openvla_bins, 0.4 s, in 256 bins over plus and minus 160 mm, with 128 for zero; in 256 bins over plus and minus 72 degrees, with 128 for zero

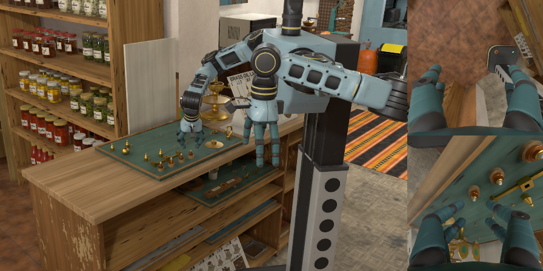R -54 29 1752, -5 73 68, -99 3 -12, 36, tips 19 -26 131, 19 26 131, -19 27 131, -19 -26 131. L 137 34 1041, -1 93 37, -16 -37 92, 112, tips 19 66 131, 19 -66 131, -19 -66 131, -19 66 131. Base. Camera 751, 1 -93 -37

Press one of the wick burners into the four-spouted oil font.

127 144 138 128 128 128 56 128 130 128 128 127 128 128 126 128 128 130 128 128 128 128 128 128 128 255 128 128 128 128 128 128 128 128 128 128 128 128 128 128 128
